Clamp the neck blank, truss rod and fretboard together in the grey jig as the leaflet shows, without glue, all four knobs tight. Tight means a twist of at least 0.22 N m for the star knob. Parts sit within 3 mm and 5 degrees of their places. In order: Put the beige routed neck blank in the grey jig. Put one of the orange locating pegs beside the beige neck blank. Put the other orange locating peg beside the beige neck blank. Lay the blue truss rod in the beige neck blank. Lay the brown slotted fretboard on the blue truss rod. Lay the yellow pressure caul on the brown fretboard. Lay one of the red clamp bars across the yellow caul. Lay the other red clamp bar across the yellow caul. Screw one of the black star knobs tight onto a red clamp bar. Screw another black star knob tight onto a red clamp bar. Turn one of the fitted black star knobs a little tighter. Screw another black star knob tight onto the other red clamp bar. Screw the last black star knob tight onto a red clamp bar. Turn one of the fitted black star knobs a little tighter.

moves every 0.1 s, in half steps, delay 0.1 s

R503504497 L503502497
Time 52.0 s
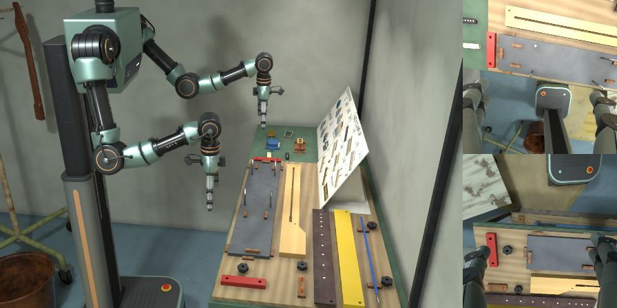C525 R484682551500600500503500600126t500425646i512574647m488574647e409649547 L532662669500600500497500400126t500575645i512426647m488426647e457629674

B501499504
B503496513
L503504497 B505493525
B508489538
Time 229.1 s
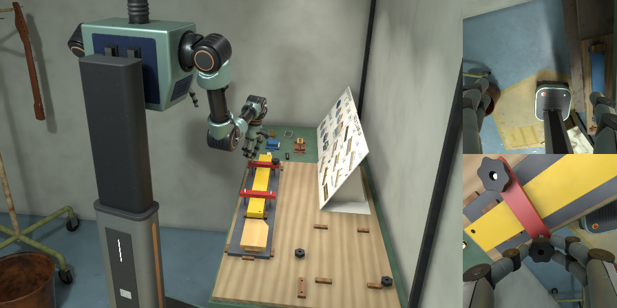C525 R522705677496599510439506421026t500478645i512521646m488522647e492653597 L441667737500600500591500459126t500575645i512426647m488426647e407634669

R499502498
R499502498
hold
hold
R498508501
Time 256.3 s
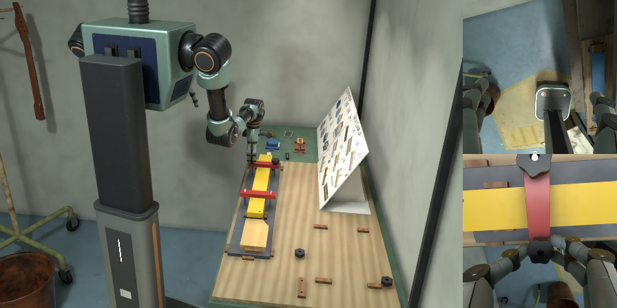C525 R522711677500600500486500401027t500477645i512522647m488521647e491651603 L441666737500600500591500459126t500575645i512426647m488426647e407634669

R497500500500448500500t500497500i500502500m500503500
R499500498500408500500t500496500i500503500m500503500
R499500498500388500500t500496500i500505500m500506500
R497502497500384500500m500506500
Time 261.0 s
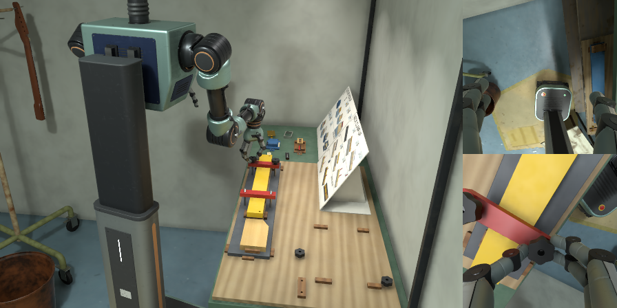C525 R523711676500600500403500476026t500478645i512521646m488521646e491651603 L441666737500600500591500459126t500575645i512426647m488426647e407634669

R497500497500618500500t500516494m500486496
R497500497502618499500t500519492i500484495m500484495
R497500497502620499500t500520492
R496500495500616500500
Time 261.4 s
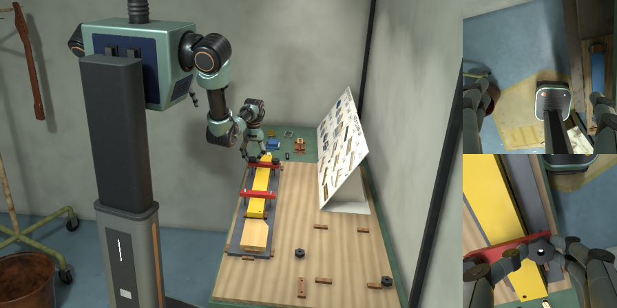C525 R523711676500600500418500558025t500478645i512521646m488520646e491651602 L441666737500600500591500459126t500575645i512426647m488426647e407634669

R496500495500616500500
R495500497500618500500
R495500497500618500500
R495500497500618500500
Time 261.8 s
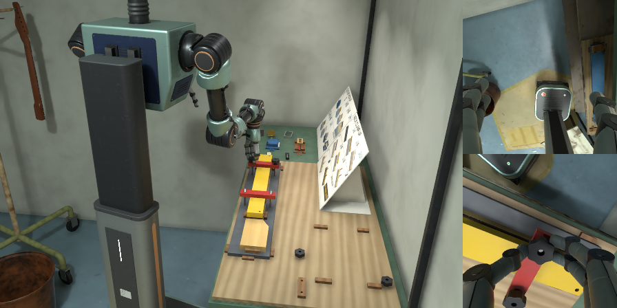C525 R522711676500600500490500599025t500478645i512521646m488521646e491651602 L441667737500600500591500459126t500575645i512426647m488426647e407634669

R496500498500616500500
R494500499499616498500
R494500499500616500500
R494500499500618500500
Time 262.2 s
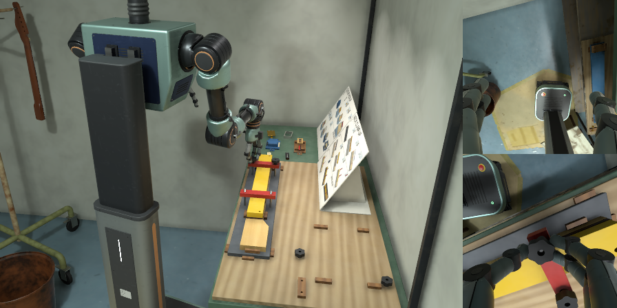C525 R522711676500600500568500573025t500478645i512521646m488521647e490651602 L441667737500600500591500459126t500575645i512426647m488426647e407634669

R494500499500616500500
R496500501500616500500
R496500501500616500500
R496500501500616500500
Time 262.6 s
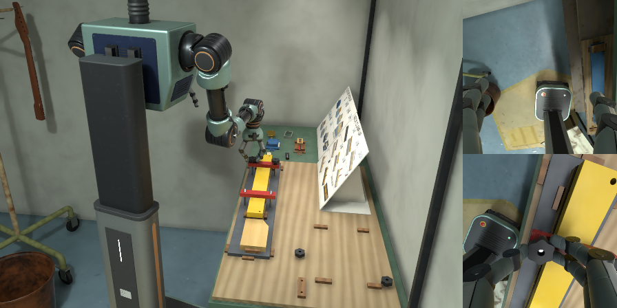C525 R522711676500600500600500497025t500478645i512521646m488521646e490651602 L441667737500600500591500459126t500575645i512426647m488426647e407634669

R497500500500616500500
R498500501500618500500
R498500501500618500500
R498500501502618499500
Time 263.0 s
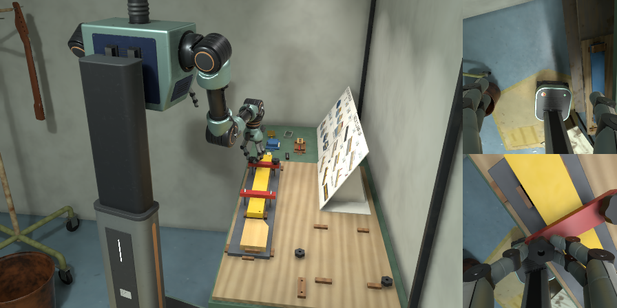C525 R522711677500600499565500424025t500478645i512521646m488521646e491651603 L441667737500600500591500459126t500575645i512426647m488426647e407634669

R498500501502618499500
R500500500500618500500
R499500498500596500500
R499500498500552500500
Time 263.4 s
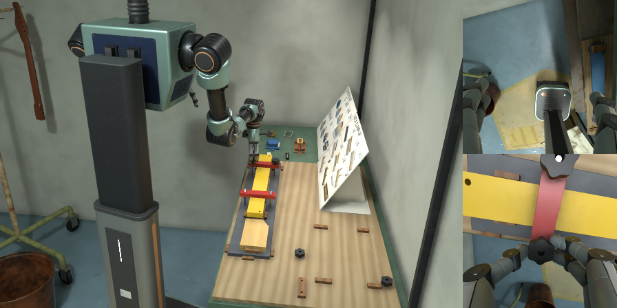C525 R522711677500600500497500400025t500478645i512521646m488521646e491651603 L441666737500600500591500459126t500575645i512426647m488426647e407634669

R497500500
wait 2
Rt500511496i500491497m500491497
R497500500502498499500t500501500i500499500m500499500
R497500500502494499500t500499500i500501500m500501500
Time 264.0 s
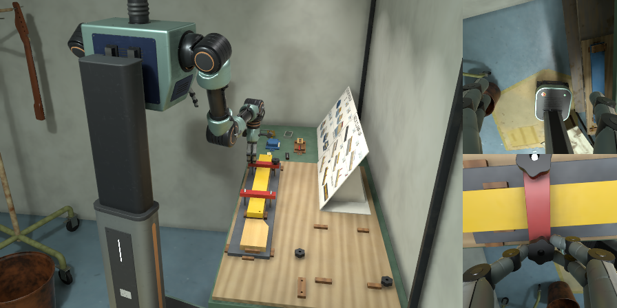C525 R522711677500600500484499401025t500478645i512521646m488521647e491651603 L441666737500600500591500459126t500575645i512426647m488426647e407634669

R497500500500482500500t500497500i500502500m500502500
R497502497500446500500t500497500i500503500m500503500
R497502497500408500500t500495500i500505500m500506500
R497502497500390500500i500505500m500506500
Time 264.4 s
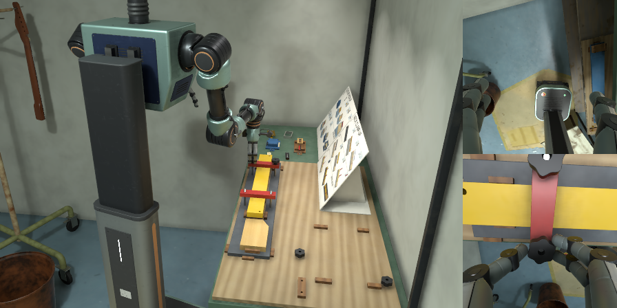C525 R522711677500600500512500401032t500475645i512525647m488524647e491651603 L441667737500600500591500459126t500575645i512426647m488426647e407634669

R496500498500386500500t500497500i500503500m500504500
R496500498500384500500m500501500
R496500498500382500500t500499500
R497500497500386500500
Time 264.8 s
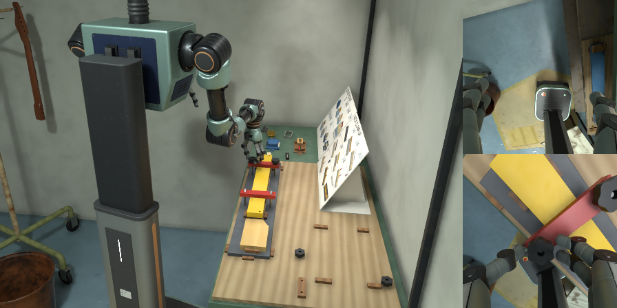C525 R522711677500600500581500442040t500471645i512528647m488529647e491651603 L441666737500600500591500459126t500575645i512426647m488426647e407634669

R497500497500384500500
R497500497500384500500
R497500497500384500500
R497502497500384500500
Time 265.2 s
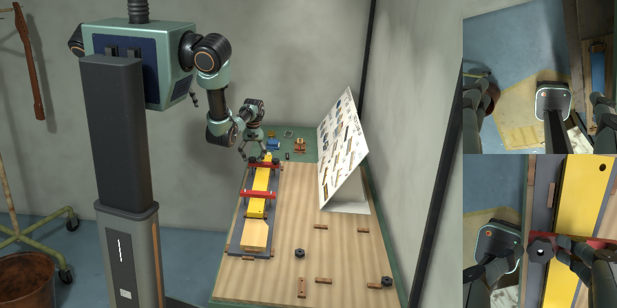C525 R522711676500600500599500511040t500471645i512528647m488529647e491651603 L441667737500600500591500459126t500575645i512426647m488426647e407634669

R497502497500382500500
R499500498500384500500
R499500498500386500500
R499500498500384500500
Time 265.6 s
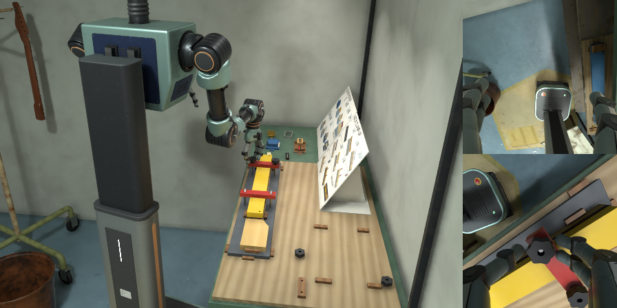C525 R522711676500600500550500587040t500471645i512528647m488529647e491651602 L441667737500600500591500459126t500575645i512426647m488426647e407634669

R499500498500382500500
R499500498500382500500
R497500500500384500500
R497502500500384500500
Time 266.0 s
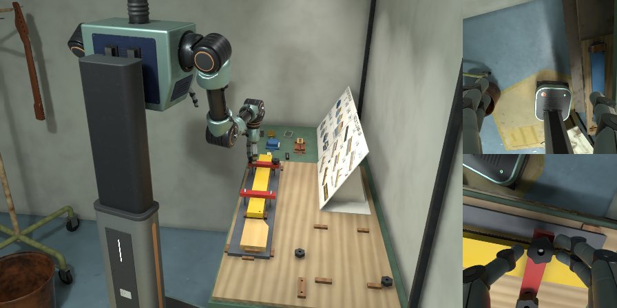C525 R523711676500600500478500598040t500471645i512528647m488529647e491651602 L441667737500600500591500459126t500575645i512426647m488426647e407634669

R497502500500384500500
R500500500500384500500
R500500500500384500500
R497500500500384500500
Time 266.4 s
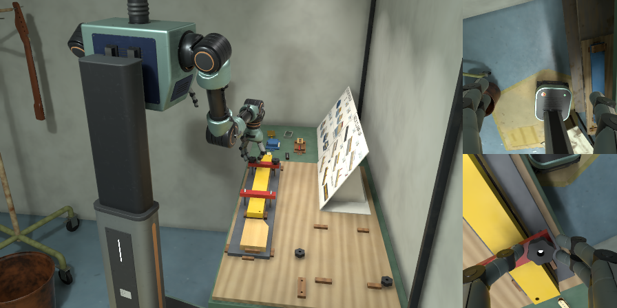C525 R523711676500600500408500539040t500471645i512528647m488529647e491651602 L441667737500600500591500459126t500575645i512426647m488426647e407634669

R497500500500382500500
R497500500500384500500
R497500500500386500500
R497500500500384500500
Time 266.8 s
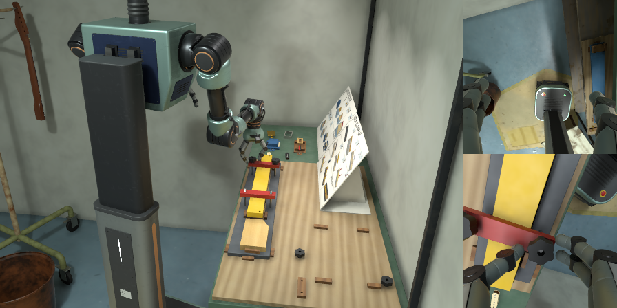C525 R523711676500600500410500457040t500471645i512528647m488529647e491651603 L441666737500600500591500459126t500575645i512426647m488426647e407634669

R497500500500420500500
R497500500502464499500
hold
hold
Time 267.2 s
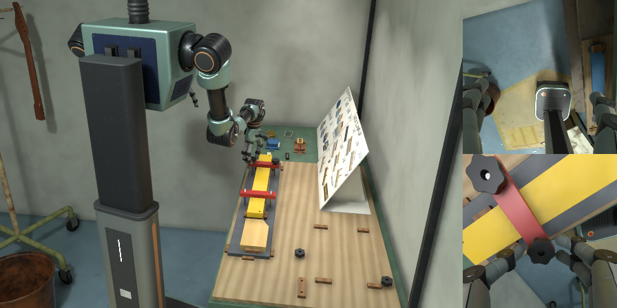C525 R523711677500600500439500420040t500471645i512528647m488529647e491651603 L441667737500600500591500459126t500575645i512426647m488426647e407634669

Rt500501500i500498500m500498500
Rt500505500i500494500m500494500
hold
Rt500505500i500494500m500494500
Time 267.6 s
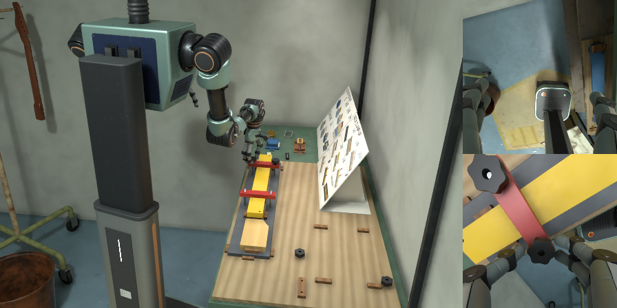C525 R523711677500600500440500420033t500474645i512524647m488524647e491651603 L441667737500600500591500459126t500575645i512426647m488426647e407634669

Rt500505500i500494500m500494500
Ri500498500m500499500
Rt500506498i500494498m500494498
R497502500t500517493i500486494m500485494
R497502500500502500500t500527487i500478491m500477491
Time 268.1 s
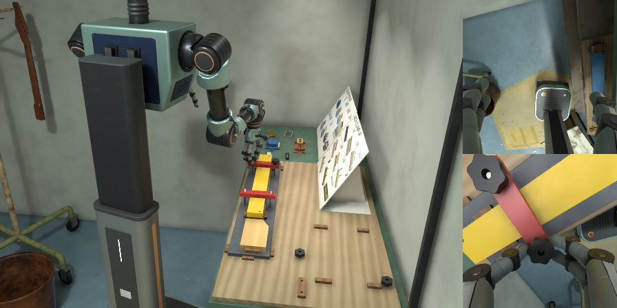C525 R523711677500600500440500420027t500477645i512521647m488522647e491651603 L441666737500600500591500459126t500575645i512426647m488426647e407634669

R497500500500532500500t500528487i500477491m500477491
R497500497500576500500m500477491
R497500497500606500500
R497500497499614498500
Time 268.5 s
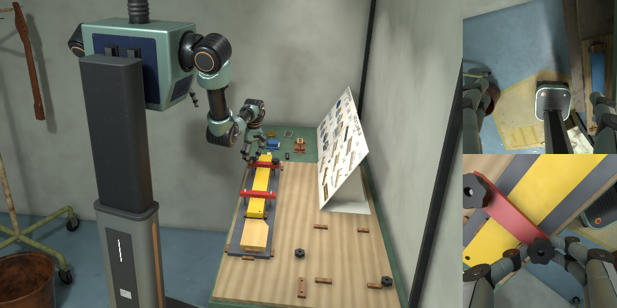C525 R523711676500600500416500446024t500479645i512520646m488520646e491651603 L441667737500600500591500459126t500575645i512426647m488426647e407634669

R497500497499614498500
R497500497500614500500
R496500495502612499500
R496500495500614500500
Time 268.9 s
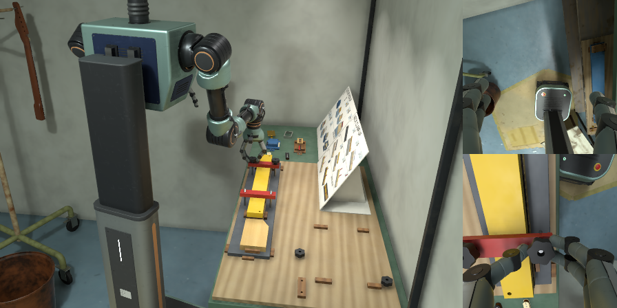C525 R523711676500600500403500526024t500479645i512520646m488520646e491651602 L441667737500600500591500459126t500575645i512426647m488426647e407634669

R495500497500614500500
R495500497500612500500
R495500497500612500500
R495500497500612500500
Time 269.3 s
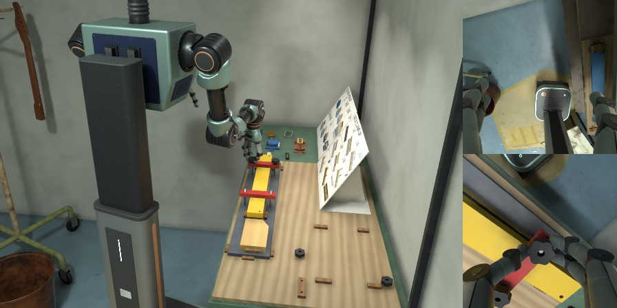C525 R522711676500600500454500589024t500479645i512520646m488520646e491651602 L441667737500600500591500459126t500575645i512426647m488426647e407634669

R495500497500612500500
R493500498499616498500
R494500499499614498500
R494500499500612500500
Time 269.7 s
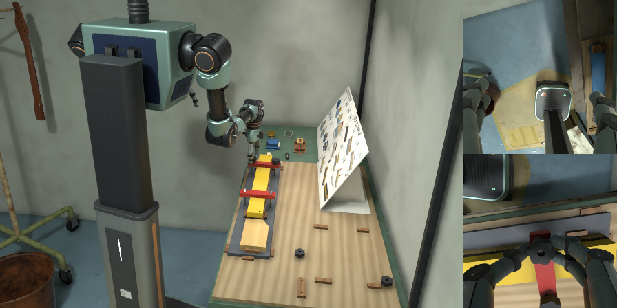C525 R522711676500600500543500590024t500479645i512520646m488521646e490651602 L441667737500600500591500459126t500575645i512426647m488426647e407634669

R494500499500612500500
R494500499500612500500
R494500499500614500500
R496500501500614500500
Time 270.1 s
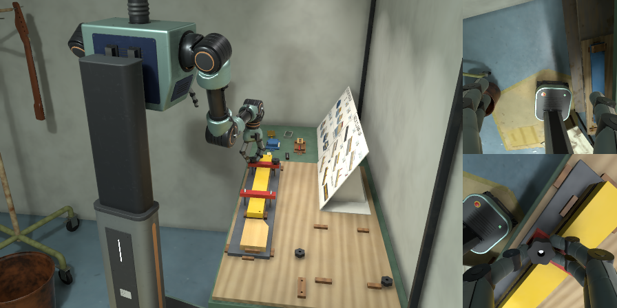C525 R522711676500600500595500530024t500479645i512520646m488521646e490651602 L442667737500600500591500459126t500575645i512426647m488426647e407634669

R497500500500616500500
R497500500502616499500
R497500500500602500500
R497500500500588500500
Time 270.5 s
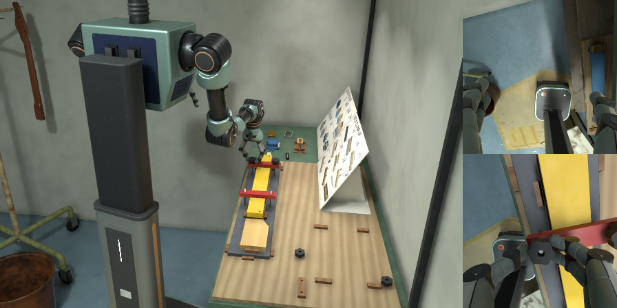C525 R522711677500600500588500453024t500479645i512520646m488521646e490651603 L441667737500600500591500459126t500575645i512426647m488426647e407634669

R497500500500560500500
hold
R496500498500508500500
hold
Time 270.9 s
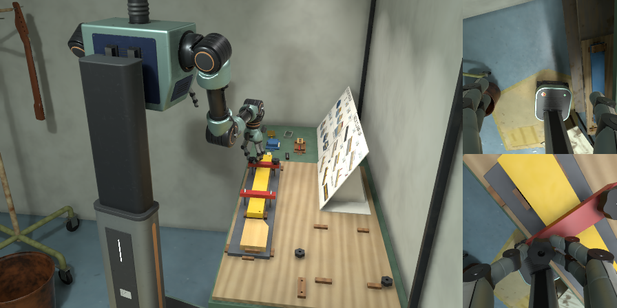C525 R522711677500600500574500433024t500479645i512520646m488521646e491651603 L441667737500600500591500459126t500575645i512426647m488426647e407634669

Rt500525489i500480493m500479492
R496496498t500512496i500491497m500490497
R496488498t500499500i500501500m500500501
R497482497t500498500i500501500m500501500
R500476497500502500500t500498500i500502500m500502500
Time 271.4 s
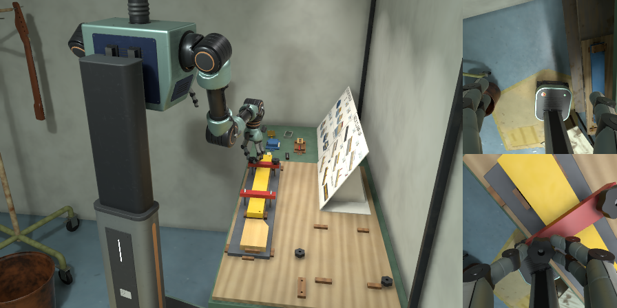C525 R522710677500600500574500432028t500477645i512522647m488523647e490651603 L442667737500600500591500459126t500575645i512426647m488426647e407634669

R506474498500468500500t500497499i500503499m500503499
R512476498500422500500t500493500i500507500m500507500
R522484495500394500500t500494500m500506500
R532492492500388500500
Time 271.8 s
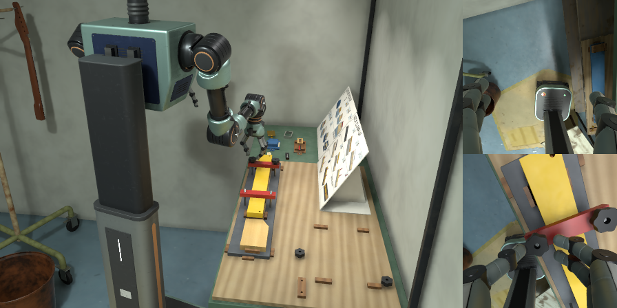C525 R525705676500600500596500473040t500470645i512528647m488528647e493651603 L441667737500600500591500459126t500575645i512426647m488426647e407634669

R541498490500388500500
R541500490500386500500
R542500489500384500500
R544500490500384500500
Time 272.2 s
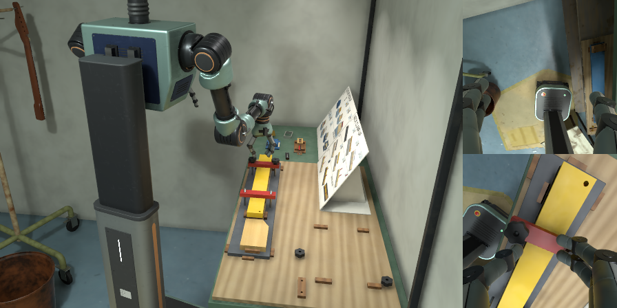C525 R533705675500600500590500543043t500469645i512529647m488530647e498650602 L441666737500600500591500459126t500575645i512426647m488426647e407634669

R542500492500386500500
R539500491500386500500
R537504491500386500500
R529510492500386500500
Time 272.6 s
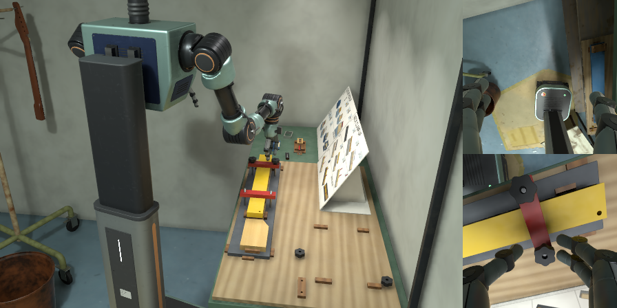C525 R542705673500600500528500596043t500469645i512529647m488530647e506649601 L441667737500600500591500459126t500575645i512426647m488426647e407634669

R519516495500386500500
R515518496500388500500
R507522497500386500500
R500522497500388500500
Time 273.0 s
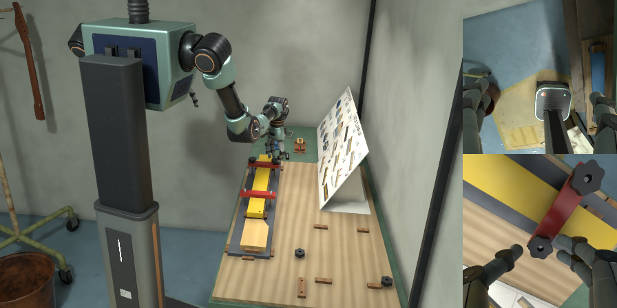C525 R547708672500600499448500586043t500469645i512529647m488530647e510647601 L441666737500600500591500459126t500575645i512426647m488426647e407634669

R497518500500418500500
R497506500502464499500
hold
R497500497500500500500
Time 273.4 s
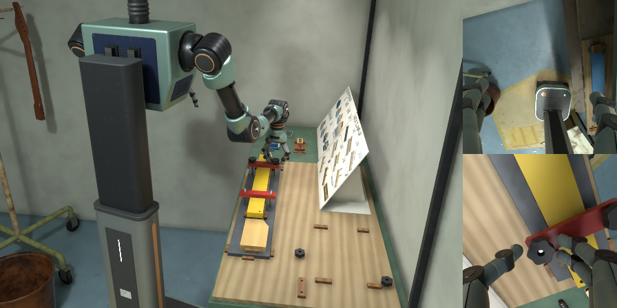C525 R547711672500600500415500552043t500469645i512529647m488530647e510647601 L441667737500600500591500459126t500575645i512426647m488426647e407634669

hold
Rt500501501i500498500m500498500
R497500500t500504501i500495500m500494500
Ri500495500
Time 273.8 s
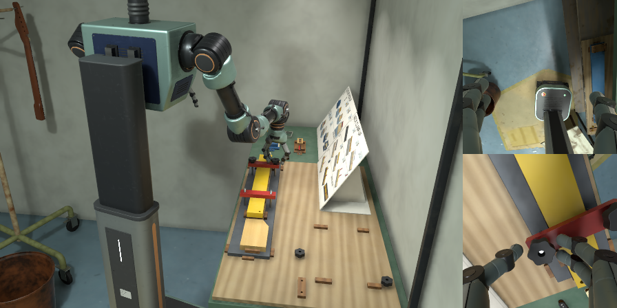C525 R547711672500600500415500553040t500470646i512528647m488528647e510647601 L441667737500600500591500459126t500575645i512426647m488426647e407634669

Rt500505500i500495500m500494500
Rt500506500i500495500m500494500
Rt500506500i500495500m500494500
Rt500506500i500495500m500499500
